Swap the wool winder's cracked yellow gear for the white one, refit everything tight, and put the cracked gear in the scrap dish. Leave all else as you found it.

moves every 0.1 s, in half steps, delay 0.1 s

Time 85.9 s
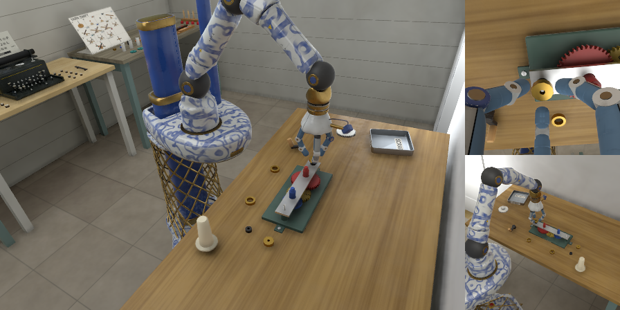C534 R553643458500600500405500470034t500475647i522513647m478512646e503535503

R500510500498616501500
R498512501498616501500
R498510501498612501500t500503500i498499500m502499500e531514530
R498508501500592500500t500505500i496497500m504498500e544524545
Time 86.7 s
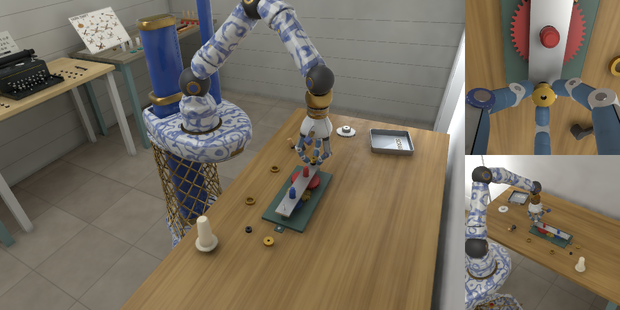C534 R553646458500600500445500583025t500480647i518510647m482510646e517543518

Rt500509495i488493493m511494494
R498498501500496500500
R498498501500476500500t500508497e506506506
R498498501500450500500
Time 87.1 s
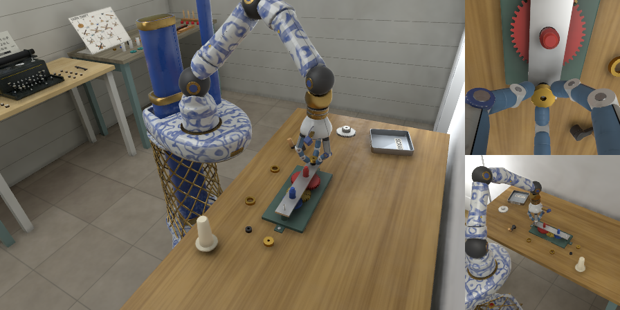C534 R553646458500600500442500582022t500481645i516510646m483509645e517543518

R500498500500418500500t500509496i489492494m512495494
R499498498502396499500t500508496i490493494m511497495
R499498498501386502500t500510495i488492493m513496494
R497498499500384500500t500511495i487490492m515495493
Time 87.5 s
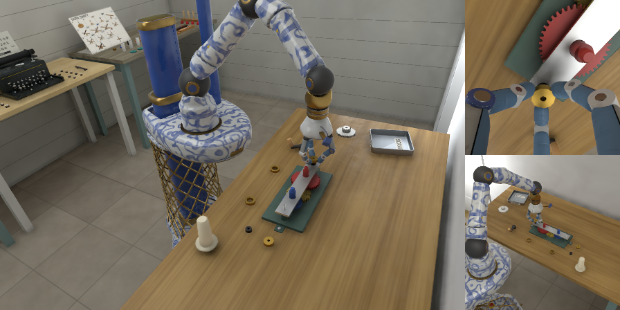C534 R553646458500600500405500531022t500482645i516510645m483508645e515542516

R497498499500382500500t500512494i485489491m517493491
R497498499502382499500
R499498498502382499500m517494492
R499498498500382500500
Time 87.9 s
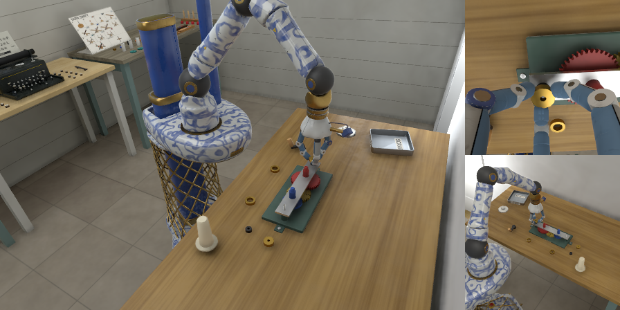C534 R553646458500600500422500438021t500482645i516510645m483508645e509538509

R499498498500384500500
R499498498500384500500
R499498498502382499500
R501498497502382499500m517495492
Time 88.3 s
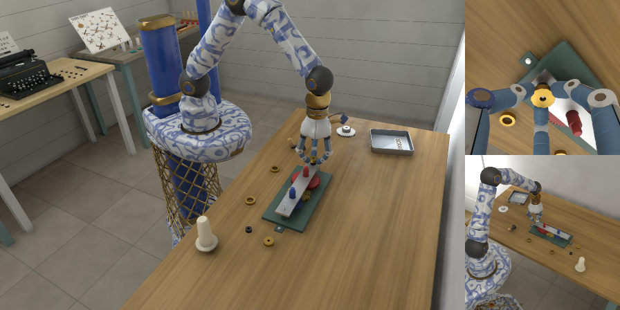C534 R553646458500600500486500401021t500482645i516510645m483508645e505537505

R501498497500384500500
R501498497500384500500
R501498497500382500500
R502498499502384499500
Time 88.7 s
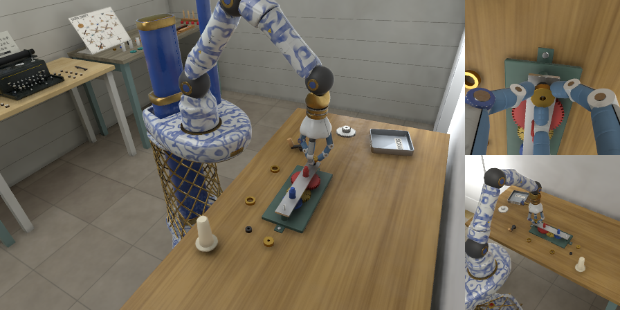C534 R552646458500600500567500426021t500481645i516509645m484508645e502536500

R502498499502384499500m517496492
R502498499500384500500
R502498499500382500500
R502498499500382500500
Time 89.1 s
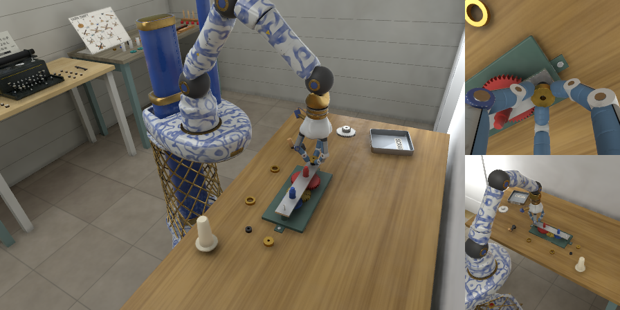C534 R552646458500600500599500514021t500481645i517509645m484508645e497536494

R502498499500382500500
R500498500502384499500
R500498500502382499500
R500498500500382500500
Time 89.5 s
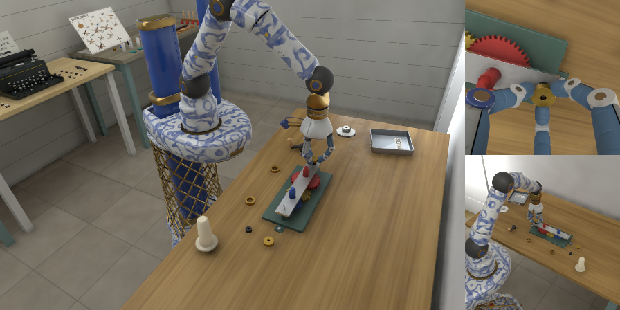C534 R553646457500600500552500585021t500482645i517509645m485509645e493536488

R501498502500384500500e488504483
R500498500500382500500
R500498500500382500500
R500498500500384500500
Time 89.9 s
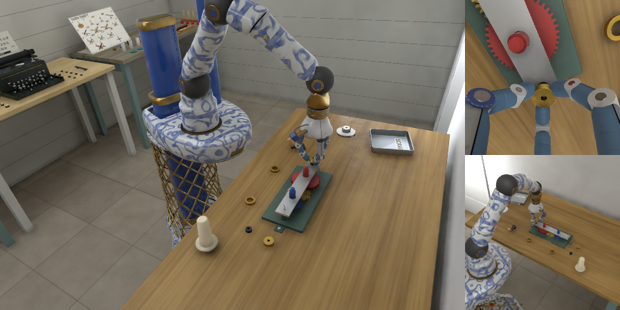C534 R553646457500600500479500598021t500482645i517509645m485509645e491537485

R498498501500384500500
R497498499500386500500t500509496i488491493m512496494
R497498499500408500500t500503499i496497498m504498498e476516464
R499498498500438500500t500499500i501500500m500501500e471522455
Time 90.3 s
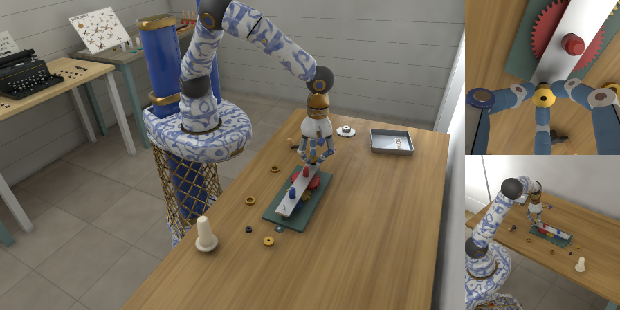C534 R553646458500600500413500549021t500482645i517510646m484509645e488539479

R499498498502488499500t500499500i501500500m500501500e480516469
R499498498502538499500t500498500i502500500m500501500
R500498500500580500500t500498500i502501500m500501500
R500496500500606500500m500501499
